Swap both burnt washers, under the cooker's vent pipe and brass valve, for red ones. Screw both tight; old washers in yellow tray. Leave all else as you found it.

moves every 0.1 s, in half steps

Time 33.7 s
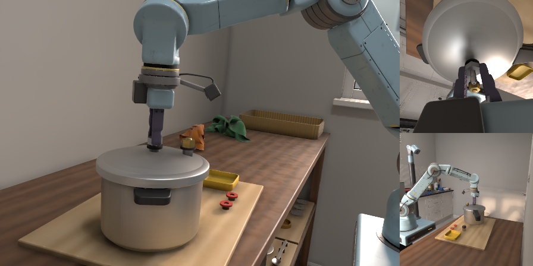C512 R485539400500600500461501592022e559469426

R506502505501396502500
R505502507501396502500
R506502508503394500500
R503502508501398502500
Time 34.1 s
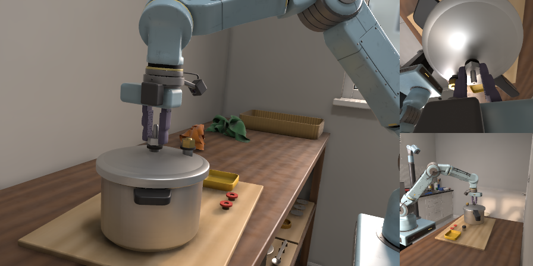C512 R486539402501600500407501536022e559469432

R501502509501398502500
R500502510501396502500
R497502510501398502500
R496502508501406502500
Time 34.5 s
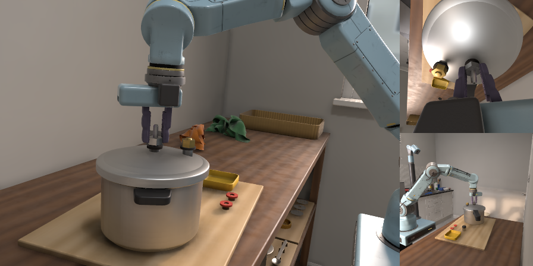C512 R486539404501600500408500460022e558470437

R495502506501422502500
R496502505501440502500
R497502502500468500500
hold
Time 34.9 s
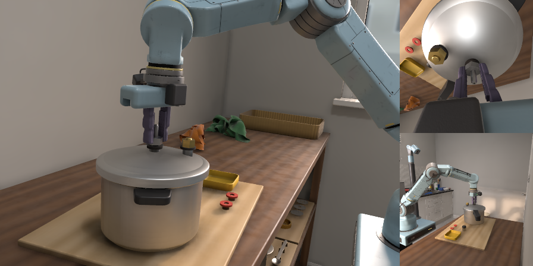C512 R486539405500600500435500424022e557471440

hold
R500502500500500500512
hold
hold
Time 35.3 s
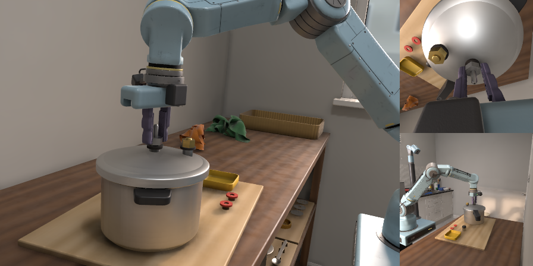C512 R486539405500600500436500424029e557471440

R499500498500502500500
hold
R503500500500516500500
R508500501500540500500
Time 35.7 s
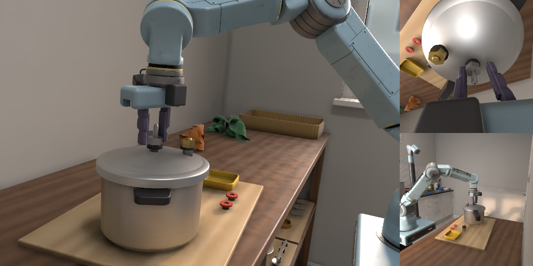C512 R486539405500600500432500427034e558471440

R512500496500564500500
R509500491498584501500e511490488
R505498487498596501500e509492481
R504500488500602500500e507492475
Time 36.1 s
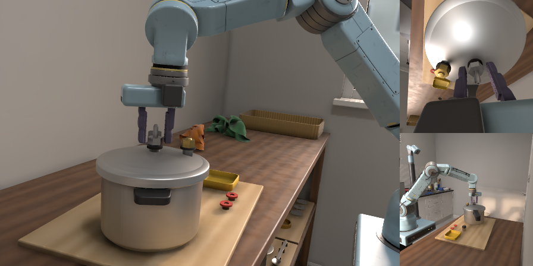C512 R488539403500600500402500478034e560469437

R500500486500604500500
R497500485500604500500
R495500486500604500500
R491500487500604500500
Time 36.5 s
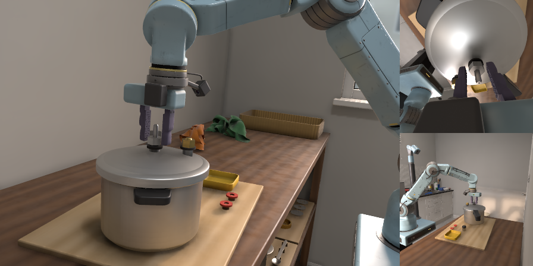C512 R487539400500600500416500554034e561468430

R489500491498604501500
R487500492498604501500
R487498495500606500500
R485500496499610498500
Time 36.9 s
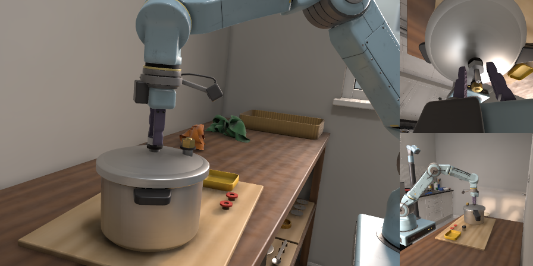C512 R485539399500600500481500598034e560468424

R484502499497610500500
R486500505500608500500
R487500506500608500500
R487500509498610501500
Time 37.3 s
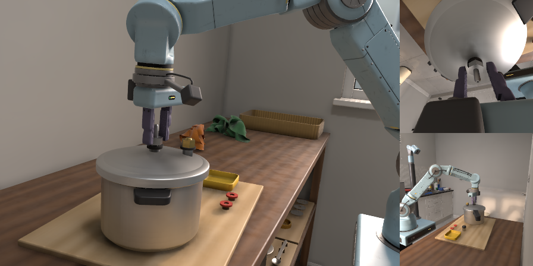C512 R482539399500600500560500580034e559470418

R489500512498608501500
R493498515500608500500
R496500515499608498500
R499500516498608501500e503498490
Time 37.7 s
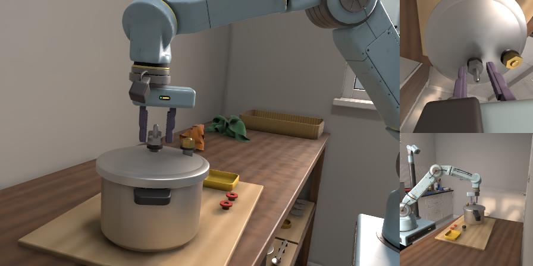C512 R480539402500600500599500510034e559470414

R503500515498610501500
R508500514498608501500
R508500511500608500500
R510500510500604500500
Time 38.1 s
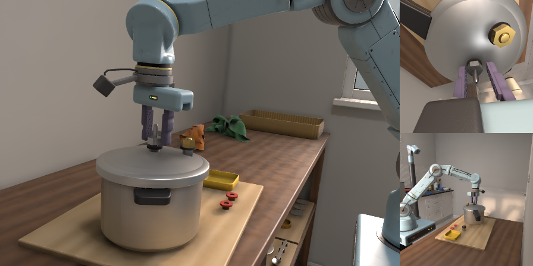C512 R481539405500600500574500433034e560469410

R511500505498586501500
R510498498498564501500
R508498497500534500500
R503502498500510500500
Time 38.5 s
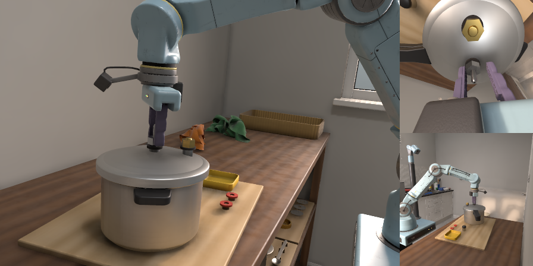C512 R483539406500600500534501406034e562469407

hold
hold
R500500497499498498466
hold
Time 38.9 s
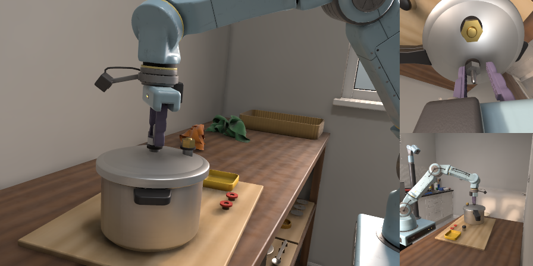C512 R483539406500600500533500406030e562469407

hold
hold
hold
R500500497500500500500
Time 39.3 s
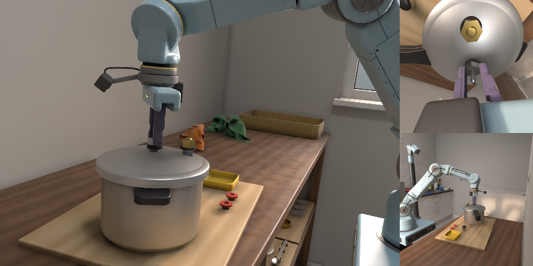C512 R483539406500600500533500406022e562469407

R499500498500496500500
R499500498500476500500
R496500498500452500500
R495500496500422500500
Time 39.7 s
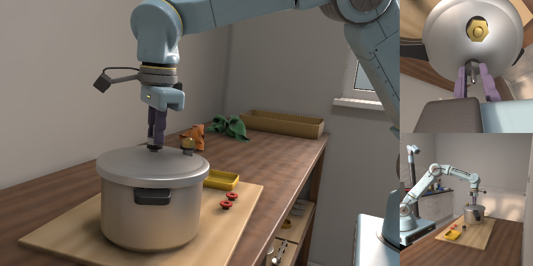C512 R482539405500600500549500413022e562469408

R494500495503398500500
R494500492503392500500
R496500491502390499500
R498500490502388499500
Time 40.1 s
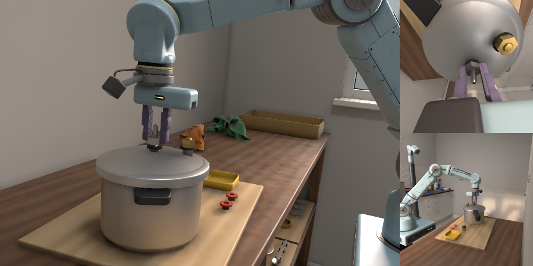C512 R481539404500600500597500475022e560469413

R500500490503390500500
R500500490503390500500
R503500490503390500500
R504500492501390502500
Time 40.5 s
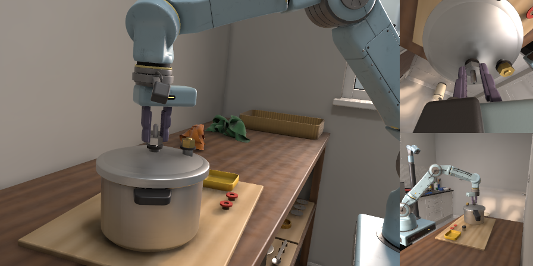C512 R481539401500600500583500556022e559469417

R507500493503390500500
R508500494503390500500
R509500496503390500500
R509500499503390500500
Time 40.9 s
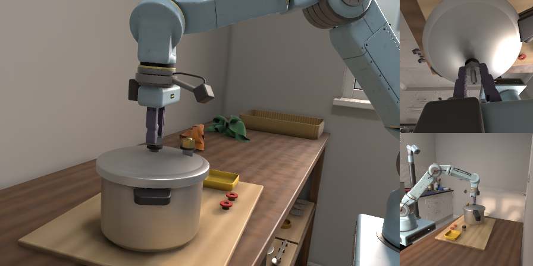C512 R483539400500600500514500599022e559469422

R510500500502390499500
R508500501503390500500e499500530
R508500504503396500500
R505498504501416502500
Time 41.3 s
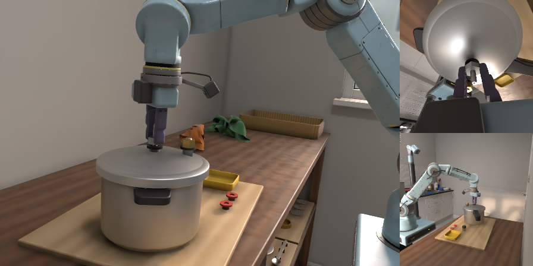C512 R485539400501600500437501578022e559469428

R504496502501436502500
R501496502500464500500
R500498500500488500500
hold
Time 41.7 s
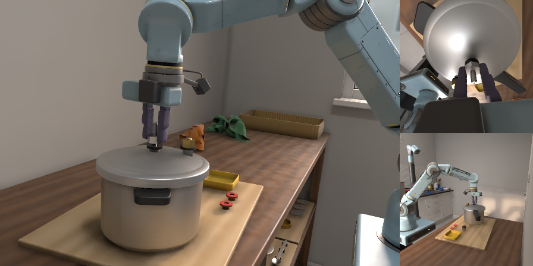C512 R486538401500600500416500555022e560468430

hold
R500494500500500500508
R500488500
R500478500
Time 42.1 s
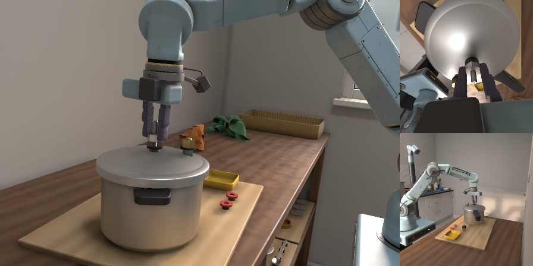C512 R486537401500600500416500555022e560468430

R502472503500502500500
R514472520500508500500
R529476541500516500500
R543490561500526500500
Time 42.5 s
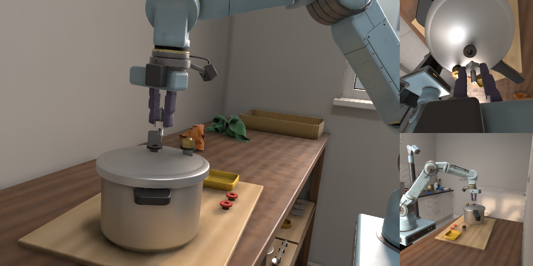C512 R489531405500600500420500560022e565464432

R553508572499534498500
R556524576499536498500
R555536574500536500500
R550548568500536500500
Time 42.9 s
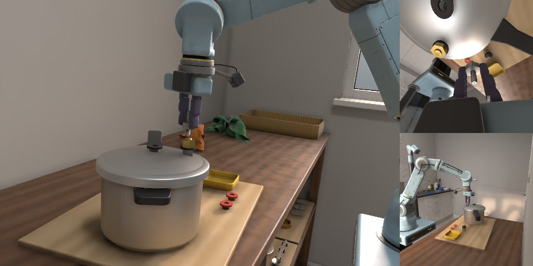C512 R501536421500600500438500579022e576458437

R546558565500536500500
R540568557500536500500
R534576549500536500500
R528584539500536500500
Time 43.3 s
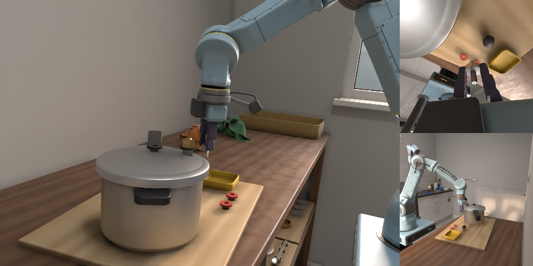C512 R510551434500600500462500593022e579457440

R522588531500536500500
R514584520502534499500
R508576511500534500500
R503556505500528500500
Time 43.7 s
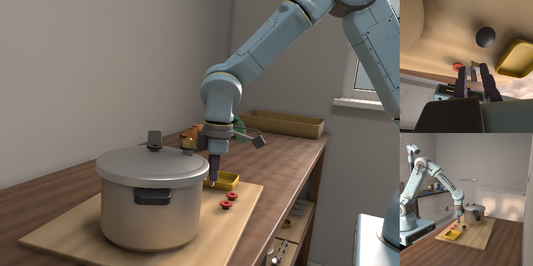C512 R513569439500600500489500599022e572461442

R504534502500520500500
R500514500501510502500
R500504500
hold
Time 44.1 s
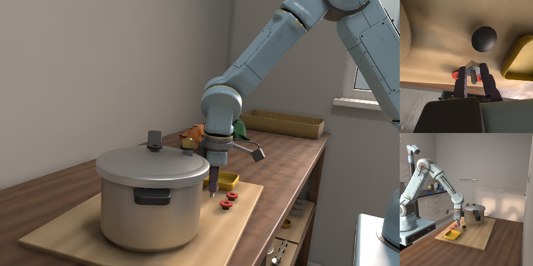C512 R514574439500600500498500600022e569463442

hold
hold
R500504500
R500508500
R500512500
